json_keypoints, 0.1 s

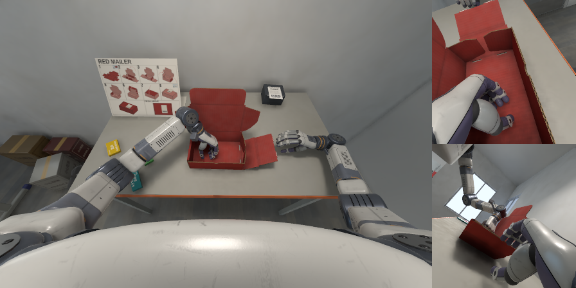R 479 -304 846, 4 82 -57, 2 57 82, 52, tips 15 13 125, 21 80 126, 4 80 125, -12 81 122, -28 83 109. L 455 42 805, -34 18 -92, -16 96 24, 24, tips 15 -28 125, 21 -67 125, 4 -66 125, -12 -64 121, -28 -69 109. Base. Head 0 56. Camera 119 0 1405, 56 0 -83, 0 -100 0
{"right": {"points": [473.3, -402.4, 914.6, 477.7, -324.5, 816.5, 479.4, -283.3, 875.8], "thumb": [15.2, 12.9, 124.5], "index": [21.4, 80.5, 125.6], "middle": [3.9, 80.0, 125.3], "ring": [-12.0, 80.6, 121.7], "little": [-28.0, 82.7, 108.8]}, "left": {"points": [495.5, 20.6, 915.3, 451.1, 63.2, 810.0, 458.0, 21.2, 799.2], "thumb": [14.6, -27.6, 124.6], "index": [20.6, -66.6, 125.2], "middle": [3.9, -66.4, 125.0], "ring": [-12.1, -64.1, 120.7], "little": [-27.6, -68.8, 109.1]}, "base": [0.0, 0.0, 0.000], "head": [0.000, 0.976]}

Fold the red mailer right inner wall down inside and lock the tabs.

{"right": {"points": [473.4, -391.9, 914.1, 477.6, -314.1, 815.9, 479.5, -272.8, 875.5], "thumb": [15.1, 13.0, 124.5], "index": [21.6, 80.2, 125.4], "middle": [3.7, 79.8, 125.4], "ring": [-12.0, 80.7, 121.7], "little": [-28.0, 82.7, 108.7]}, "left": {"points": [496.1, 22.2, 906.1, 449.4, 67.2, 802.5, 456.5, 22.8, 790.4], "thumb": [15.1, -27.1, 124.9], "index": [21.3, -67.0, 125.8], "middle": [3.7, -71.1, 126.7], "ring": [-14.1, -77.1, 124.7], "little": [-27.7, -68.4, 109.2]}, "base": [0.0, 0.1, 0.000], "head": [-0.002, 0.976]}
